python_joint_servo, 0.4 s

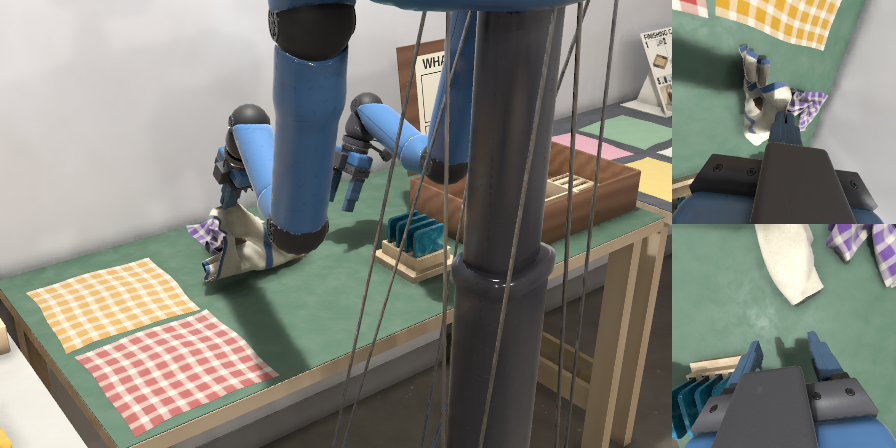R joints 22 8 92 22 -103 -94, 474 -286 919, 8 36 -93, 97 -22 0, 66. L joints -30 11 101 -8 -84 106, 542 -12 994, 46 -11 -88, 86 -20 47, 2. Torso joints 797. Base. Camera -681 1035 1678, 60 -68 -42, -75 -66 -1
right.servo_j([0.382, 0.136, 1.613, 0.387, -1.797, -1.648])
right.gripper.move(0.066)
left.servo_j([-0.516, 0.184, 1.754, -0.138, -1.463, 1.844])
left.gripper.move(0.002)
torso.move(0.797)
base.move(0.000, 0.000, 0.000)

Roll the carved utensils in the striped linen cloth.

right.servo_j([0.382, 0.136, 1.614, 0.387, -1.796, -1.647])
left.servo_j([-0.531, 0.185, 1.802, -0.151, -1.489, 1.851])
left.gripper.move(0.003)
